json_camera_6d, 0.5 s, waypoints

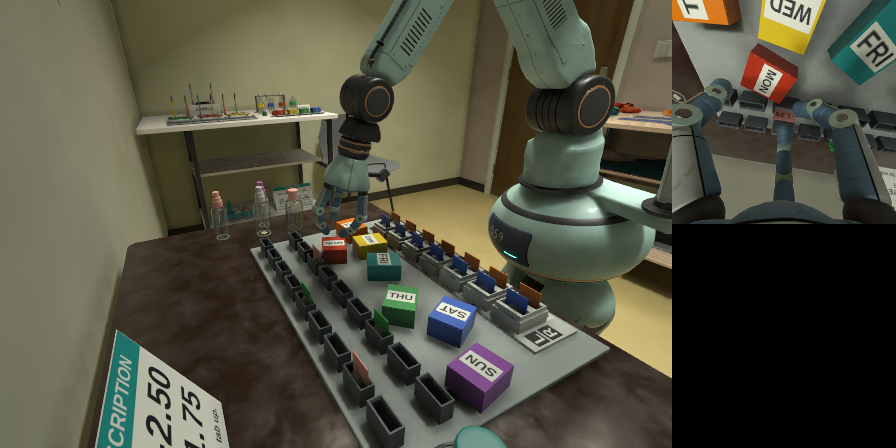R -2 7 689, -22 90 38, 4 40 -92, 56, tips 0 -69 147, 17 10 146, -17 10 146. Base. Camera 376, -3 -92 -40
{"arm": {"position": [-0.002, 0.007, 0.689], "rotation": [0.975, 0.183, 0.127, 0.045, 0.398, -0.916], "gripper": 0.056, "thumb": [0.000, -0.069, 0.147], "index": [0.017, 0.010, 0.146], "middle": [-0.017, 0.010, 0.146]}, "base": [0.000, 0.000, 0.000]}

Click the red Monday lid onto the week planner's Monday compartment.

{"arm": {"position": [-0.002, 0.009, 0.689], "rotation": [0.975, 0.183, 0.127, 0.044, 0.398, -0.916], "gripper": 0.063, "thumb": [0.000, -0.080, 0.146], "index": [0.017, 0.010, 0.146], "middle": [-0.017, 0.010, 0.147]}, "base": [0.000, 0.000, 0.000]}
